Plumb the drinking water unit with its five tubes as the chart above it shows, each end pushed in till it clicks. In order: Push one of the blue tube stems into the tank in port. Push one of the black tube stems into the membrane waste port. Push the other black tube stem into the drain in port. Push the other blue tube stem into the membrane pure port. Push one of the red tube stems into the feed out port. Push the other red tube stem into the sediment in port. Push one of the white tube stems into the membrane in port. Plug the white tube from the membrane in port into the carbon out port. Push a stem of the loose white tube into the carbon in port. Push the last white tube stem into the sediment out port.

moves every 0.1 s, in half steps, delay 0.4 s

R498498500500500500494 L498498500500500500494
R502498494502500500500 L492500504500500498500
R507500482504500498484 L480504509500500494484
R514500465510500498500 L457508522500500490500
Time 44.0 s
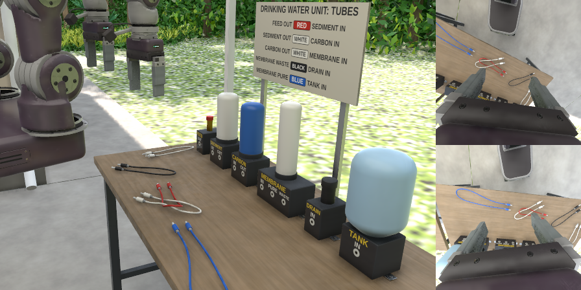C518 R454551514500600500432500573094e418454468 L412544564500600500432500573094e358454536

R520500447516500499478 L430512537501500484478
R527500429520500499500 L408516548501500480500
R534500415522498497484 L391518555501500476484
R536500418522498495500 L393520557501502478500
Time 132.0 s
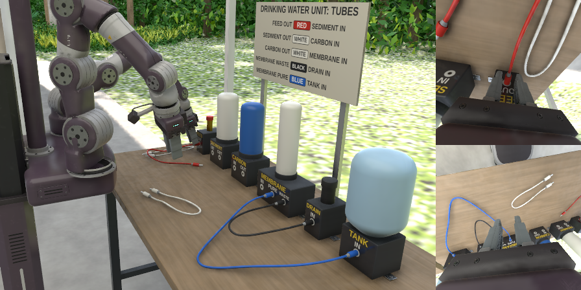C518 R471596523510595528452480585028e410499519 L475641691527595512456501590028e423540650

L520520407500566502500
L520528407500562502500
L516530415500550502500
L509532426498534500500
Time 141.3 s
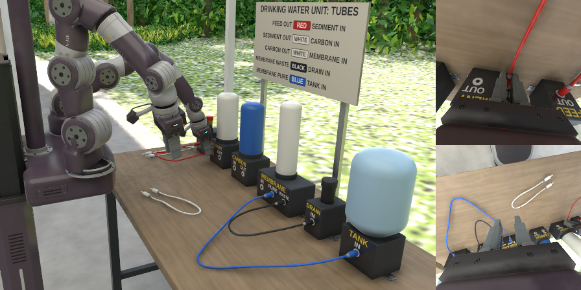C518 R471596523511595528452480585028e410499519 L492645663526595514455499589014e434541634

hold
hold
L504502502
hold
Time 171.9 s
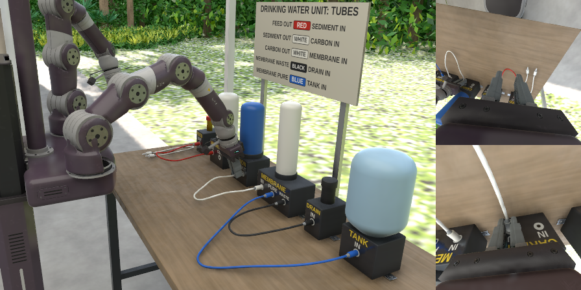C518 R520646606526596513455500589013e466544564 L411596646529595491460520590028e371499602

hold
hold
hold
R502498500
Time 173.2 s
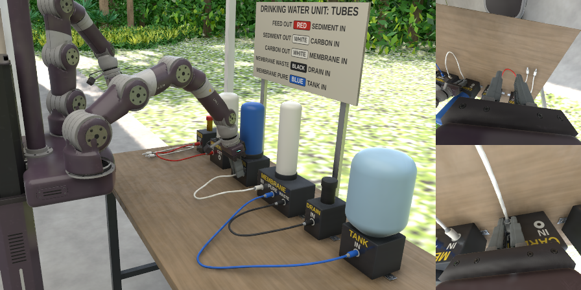C518 R521646607525596512455500590013e467546565 L410596646529595491460520590028e371499602

hold
hold
hold
R500500498500500500500
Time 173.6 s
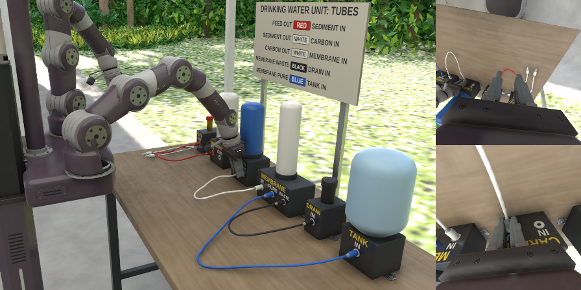C518 R521646607524596512455500589013e468546565 L410596646529595491460520590028e370499602

hold
hold
hold
R498498498
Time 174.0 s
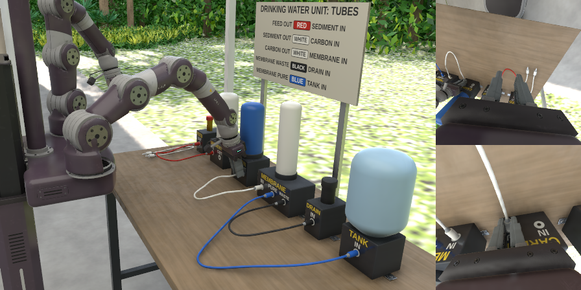C518 R521646607524596512455500589013e467546565 L411596646529595491460520590028e371499602

hold
hold
hold
hold
R500498498
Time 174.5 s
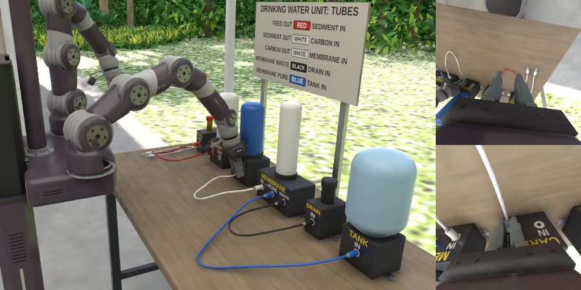C518 R521646607524596512455500589013e467545565 L411596646529595491460520590028e371499602

R502500500500500500507
R504502500
R504502500500500500510
R504502500500500500508
R502498500500500500504
R498494498
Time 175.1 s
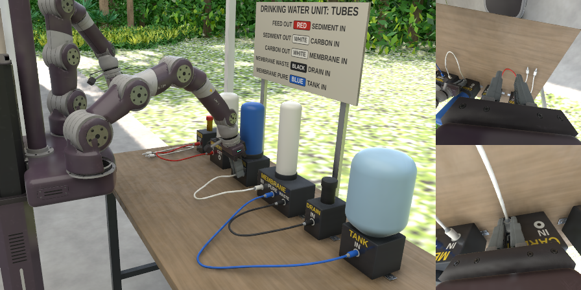C518 R521646607524596512455500589014e467546565 L411596646529595491460520590028e371499602

R494490496
R486480491
R478466489
R473458487
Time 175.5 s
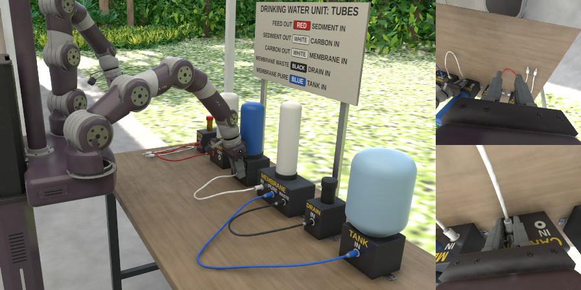C518 R522647607523597512455500589023e468546565 L411596646529595491460520590028e371499602

R471454485
R475462487
R482474489
R490484494
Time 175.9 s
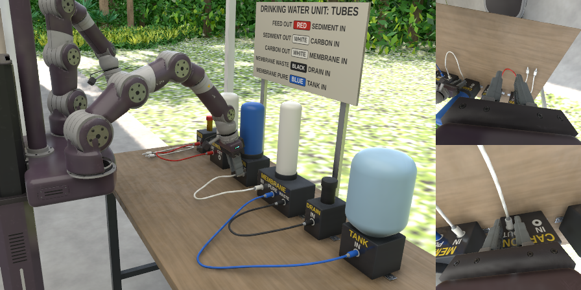C518 R518642606524596512455500589028e465542564 L411596646529595491460520590028e371499602

hold
hold
hold
R498494498 L498494498
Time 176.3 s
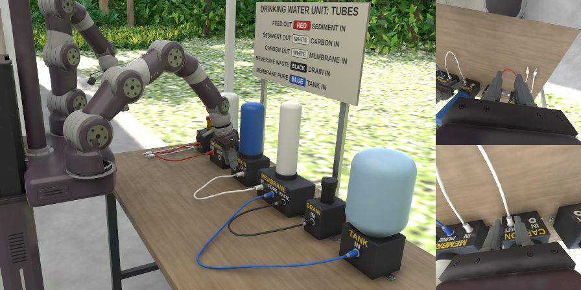C518 R514635603524596512455500589028e461534561 L411596646529595491460520590028e371499602

R498486498e500486500 L498484498e500486500
R500472498e502472500 L498472498e502472502
R500460498e502462500 L498462498e502462502
R498452498e498456498 L498452498e498460496
R498448498e496454496 L500448498e496460494
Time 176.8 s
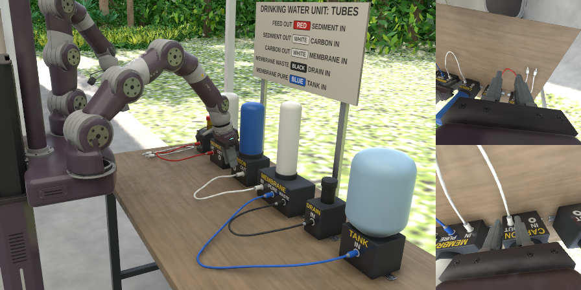C518 R514634603524596512455500589028e461533561 L411596646529595491460520590028e370499602

R498452498e498458498 L500454498e498460498
R500458498e500460500 L498458498e500460500
R500462500e502462500 L498462498e502460502
R498460498e500462500 L500460498e502460502
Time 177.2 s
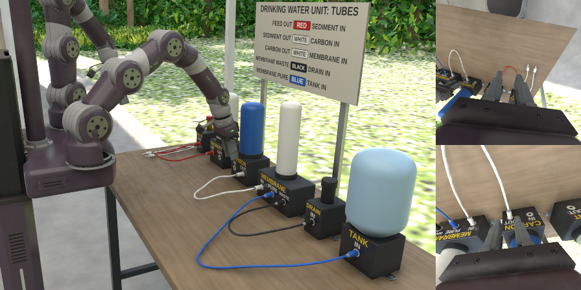C518 R514626603524596512455500589028e461525560 L411588646529595491460520590028e370492601

R498458498e500460500 L498458498e500460500
R498458498e500460500 L498458498e500460500
R498460498e500462500 L498460498e500460502
R500458498e500460500 L498460498e500460502
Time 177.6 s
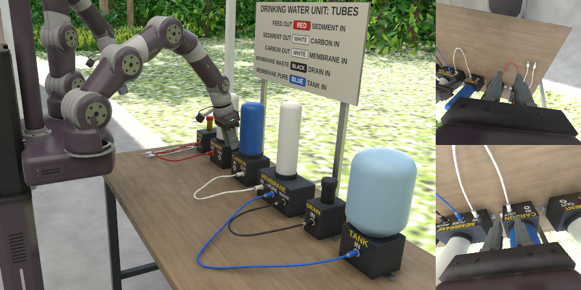C518 R514617604524596512455500589028e460516560 L411579646529595491460520590028e370483601

R500458498e500460500 L498460498e500460502
R498460498e500460500 L498458498e500460500
R498460498e500460500 L498460498e500460502
R498468498e502466502 L500466498e504460506
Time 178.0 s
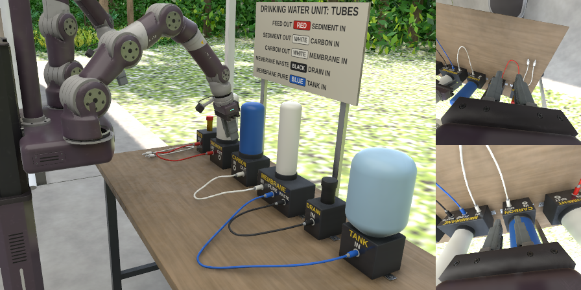C518 R514608603524596512455500589028e460507560 L411570646529595491460520590028e370474601

R498480498e504476502 L500480496e504468510
L498492498
hold
hold
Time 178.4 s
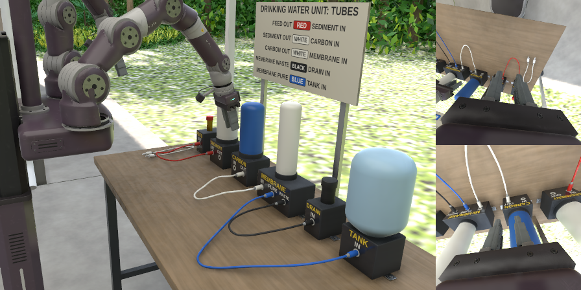C518 R514600603524596512455500589028e460499560 L411562646529595491460520590028e370466601

hold
hold
R493498488502500500500 L500506502502492502500
R485498471 L502516506502480504500
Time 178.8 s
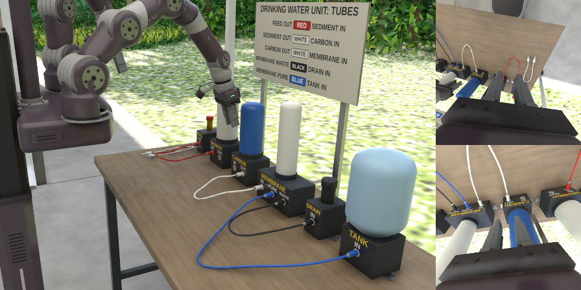C518 R514597603524596512455500589028e461496561 L411559646529595491460520590028e371461602

R472496449504500502500 L503528512504464506500
R459496428504498504500 L505542520506450510500e513506525
R450496410506498504500 L505554524503436514500
R443498397506498504500 L507560526503426516500
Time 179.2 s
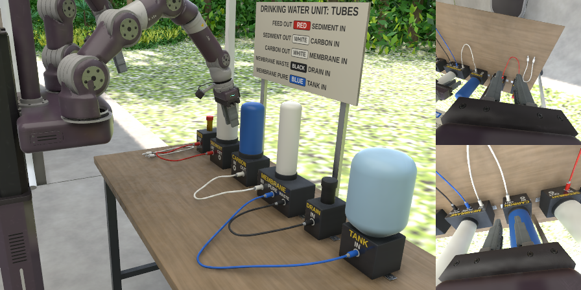C518 R513597603524596512455500589028e461495560 L411560646528596492458519589028e371462602

R441498393504498506500 L509564528501424516500
R441498391504498506500 L509566526499424516500
R441498391504500506500 L507566524497422516500
R439500391504500506500 L505564524495422516500
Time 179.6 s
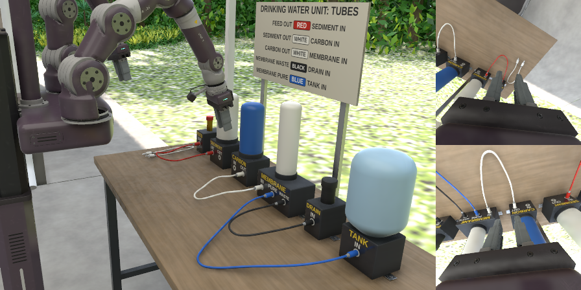C518 R506597588522596516454496589028e457487551 L412569651521598503428513568028e375463609

R437500391506498506500 L505564522493424514500
R437500393506498506500 L507566522493424512500
R437502393504498508500e465490442 L509566522496424510500
R439502397504498508500e484484449 L511566525498424506500
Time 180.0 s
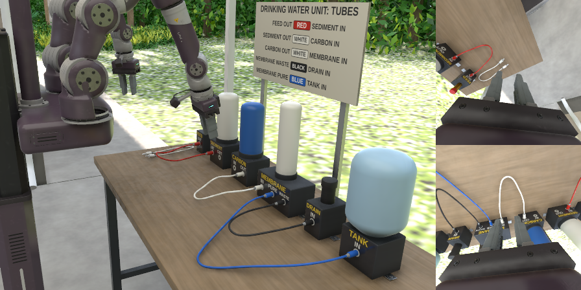C518 R494596566518596520454490588028e451481537 L414584657504600509402502518028e389467624

R446500407504498506500e496482456 L513566527504426504500
R454500422502498504500e504484460 L511566529510426502500
R467500444502500504500e509488470 L511566527512424505500
R478500465500500504500e511492478 L511566527512424505500
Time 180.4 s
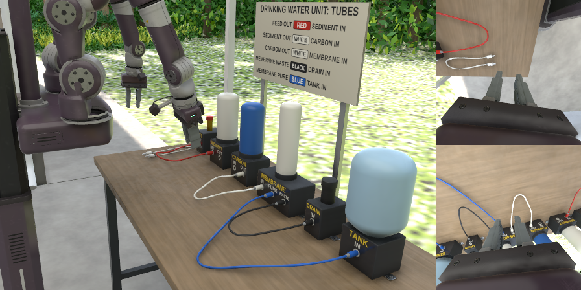C518 R481596542515596526453484587028e439480522 L416598662491600502408492462028e402479639

R489500481 L511566527512424507500
L511566527510424508500
L511566527508426508500
L511566527508428510500
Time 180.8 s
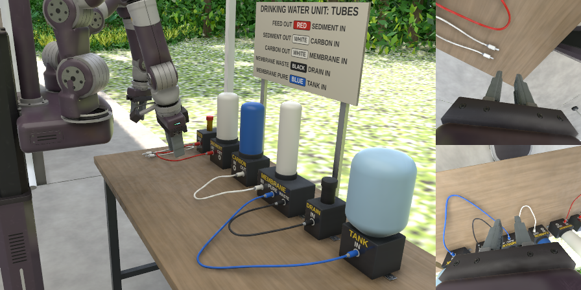C518 R472596525512595529453480586028e438477513 L419613668487599500443492418028e410491649

L513566529506434510500
L515562531504442508500
L515554533504460506500
L515546533502476502500
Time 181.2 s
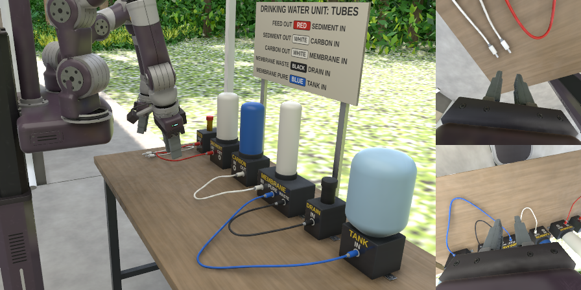C518 R471596523511595529453480586028e439476512 L422628674481598497496496400028e416507657

L513532527502488500500
L509518518
R498500498
L500500502
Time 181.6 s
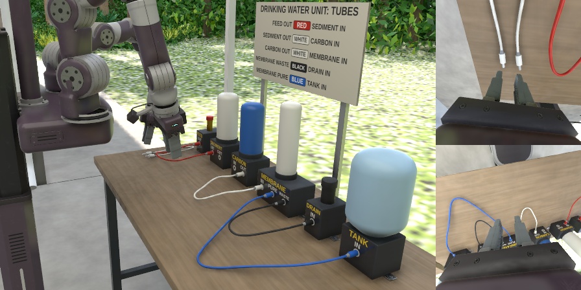C518 R471596523511595528453480586028e439476512 L425641681477597490538499407028e419524663

hold
hold
hold
L500502500500498502500
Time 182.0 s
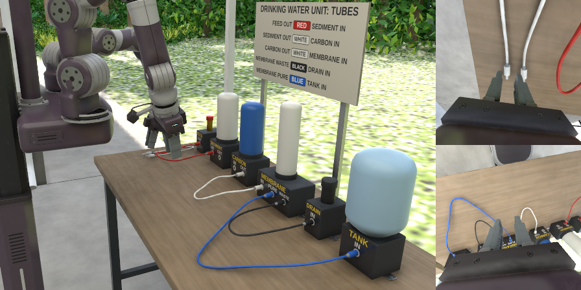C518 R471596523511595528453480586028e439476512 L427646685477597489543500410028e420530664

L500506502
L498508502498498502500
L498506502498500502500
L498508500498500504500
L498508500
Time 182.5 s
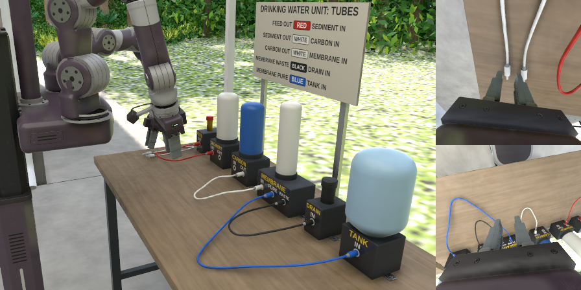C518 R471596523511595528453480586028e439476512 L427647685477597489543500410028e420531664

L498508502500498502500
L498506502498498504500
L500506500
L498510498500500500500
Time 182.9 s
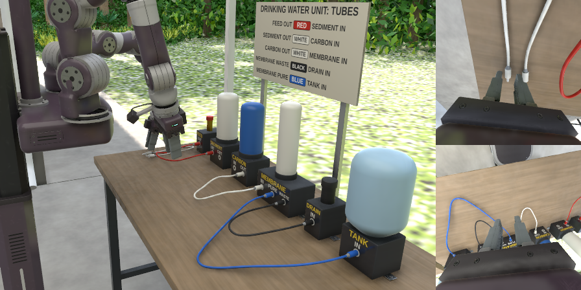C518 R471596523511595528453480586028e439476512 L427649686475596487544500410028e420534665

L498510498
L498510498
L500510500
L500510500
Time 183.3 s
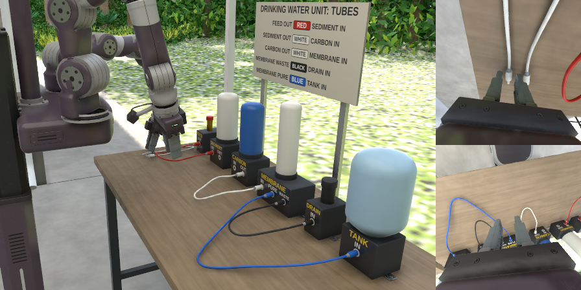C518 R471596523511595528453480586028e439476512 L427651686473595486544500410028e420538665

L498508500
L498508498
L498510498
L498498498
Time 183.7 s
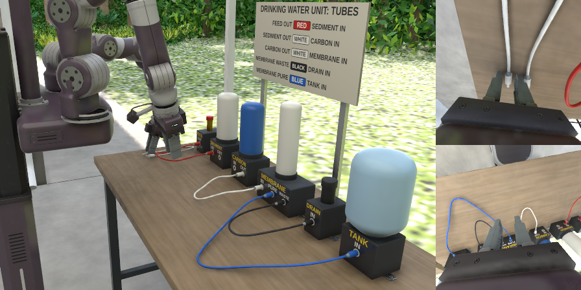C518 R471596523511595528453480586028e439476512 L427653686473595486544500410028e420540665

hold
hold
hold
hold
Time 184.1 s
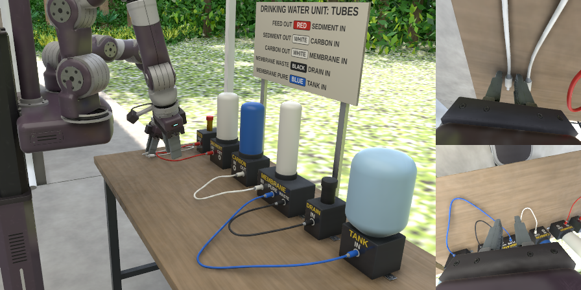C518 R471596523511595528453480586028e439476512 L427655686473595487545500410028e420542665

hold
L500498500500500500494
hold
hold
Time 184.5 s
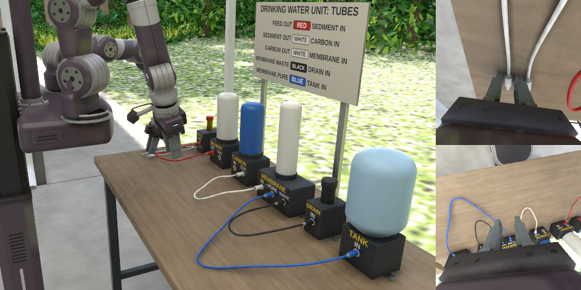C518 R471596523511595528453480586028e439476512 L427655686473595486544500410028e420541665

hold
L498498498500500500478
hold
hold
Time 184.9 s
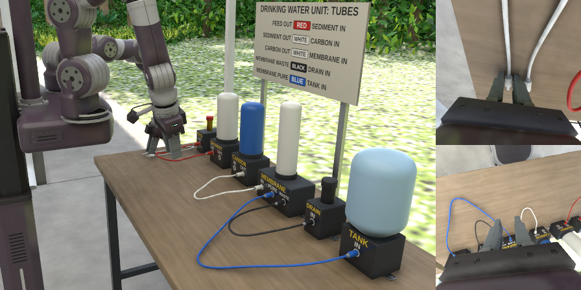C518 R471596523511595528453480586028e439476512 L427655686473595486544500410022e420542665

L498488500502500498500
L494474500502500496500
L490452500504500492500
L486432501507500488500
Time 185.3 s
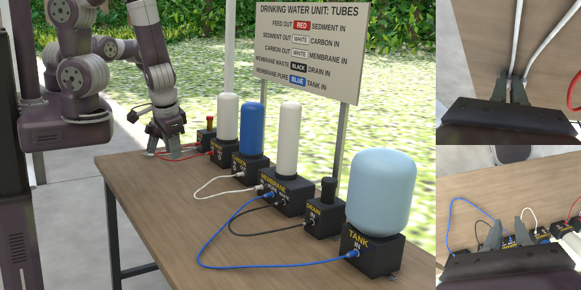C518 R471596523511595528453480586028e439476512 L427655686473595486544500410014e420542665

L482412503507500484500
L480400505507500482500
L480396503507500482500
L480396497507504484500
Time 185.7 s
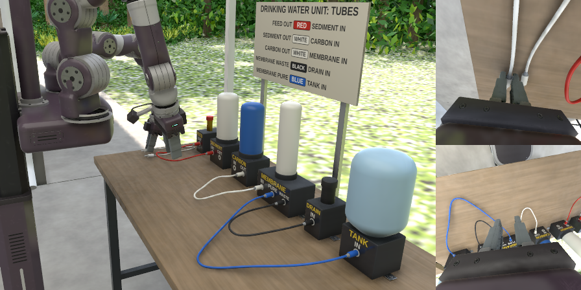C518 R471596523511595528453480586028e439476512 L426650687476596488544500410014e419534665

L481400481507514486500
L482404463505524488500
L485416443500540492500
L493430428498554496500
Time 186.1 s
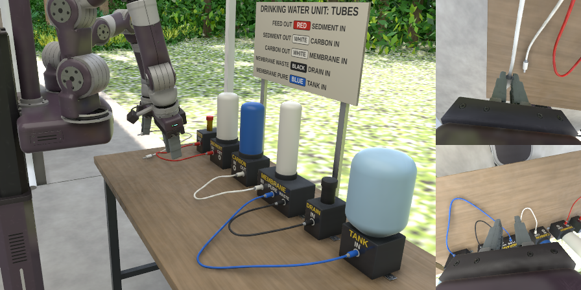C518 R471596523511595528453480586028e439476512 L422629687489599495544500410014e411511663

L509450424498564498500
L521466427498570500500
L533480429498574500500
L543490434498576500500
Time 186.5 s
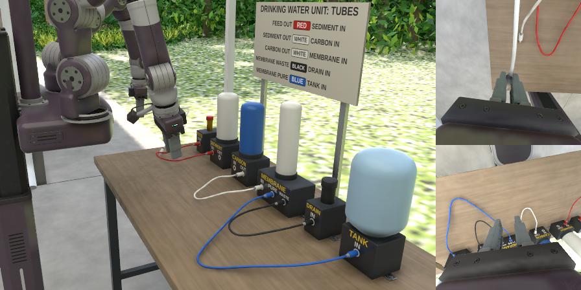C518 R471596523511595528453480586028e439476512 L419609680498600500527501404014e403491653

L545494436498576500500
L547494438498576498500
L547494438498578498500
L547496436498578500500
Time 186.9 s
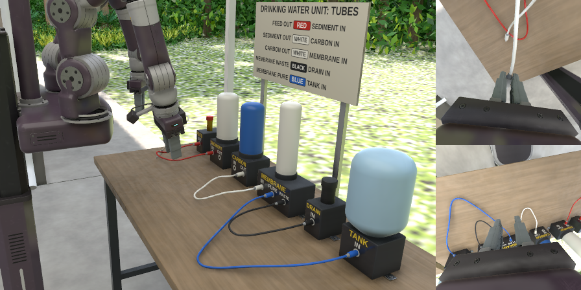C518 R471596523511595528453480586028e439476512 L423601664499600501476501403014e404482641

L549500438498578500500
L553508442498578500500
L558518449498576500500
L566528453498576500500
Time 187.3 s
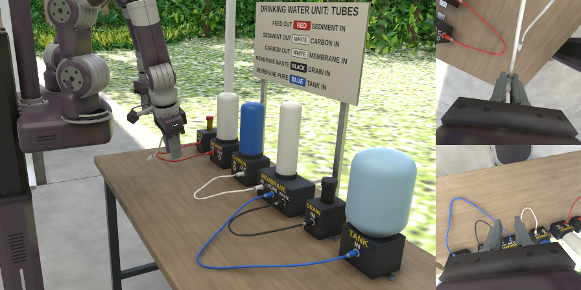C518 R471596523511595528453480586028e439476512 L433600651499600502427501432014e410480632

L572534455498578498500
L574538457498578498500
L572546459500576498500
L570552463502572496500
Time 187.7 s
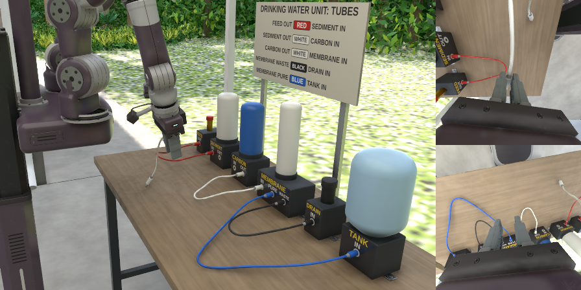C518 R471596523511595528453480586028e439476512 L445602639499600502402500482014e418483625

L567564469508566492500
L563576475513558487500
L565580485515550483500
L566576493515542483500
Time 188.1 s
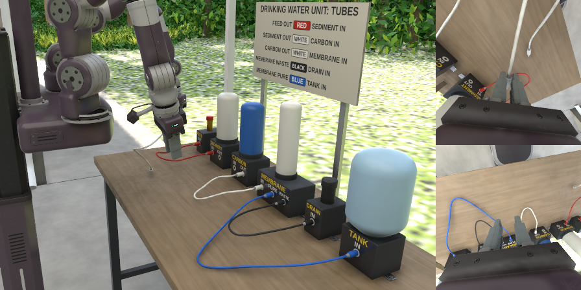C518 R471596523511595528453480586028e439476512 L459609631500600502405499532014e429492620

L574558499511532482500
L580540506507526484500
L576526511507522488500
L568518511504518492500
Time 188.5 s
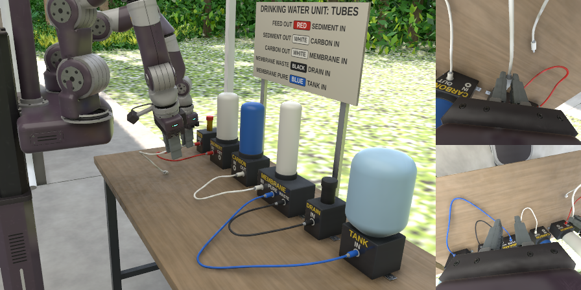C518 R471596523511595528453480586028e439476512 L475627625509599509433499574014e440507615

L552510508502512494500
L534504508502508496500
L516500505
hold
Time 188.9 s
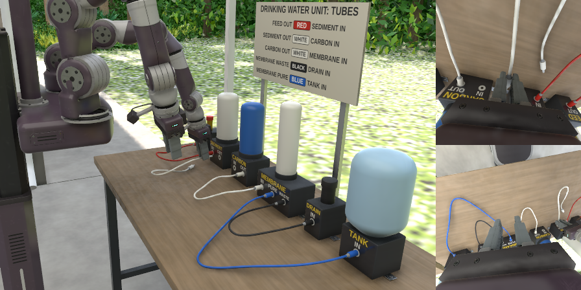C518 R471596523511595528453480586028e439476512 L491637626521597512450500586014e445521614

hold
hold
hold
hold
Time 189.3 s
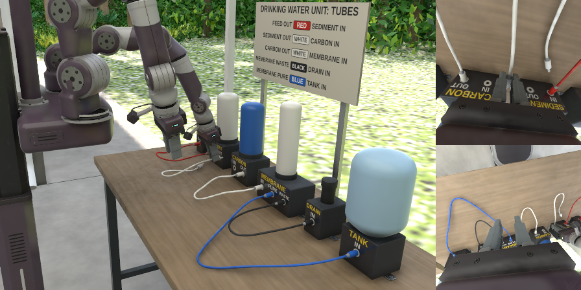C518 R471596523511595529453480586028e439476512 L500638627524596512455500590014e447525614

hold
hold
L502504494
L509510484
L519518471
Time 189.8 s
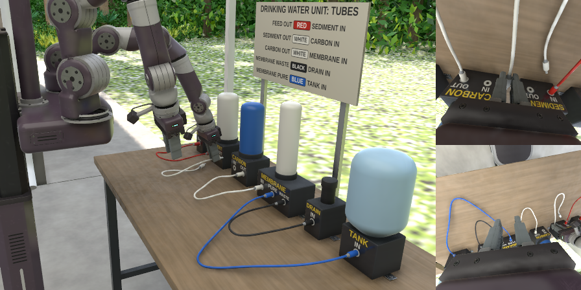C518 R471596523511595529453480586028e439476512 L500638627524596512455500590014e447525614

L528524461
L532524465
L529518475
L521510487
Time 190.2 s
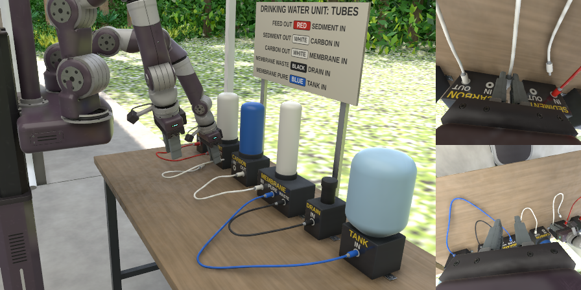C518 R471596523511595528453480586028e439476512 L501640625524596512455500589014e448527613

L510502496
L504498500
L500498502
hold
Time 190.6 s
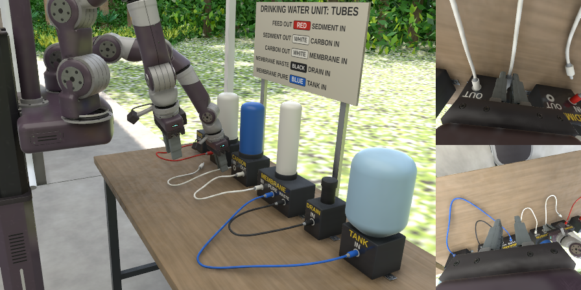C518 R471596523511595529453480586028e439476512 L508645618523596512455499589014e450536608

hold
hold
L502498502
L506496504
L508496506
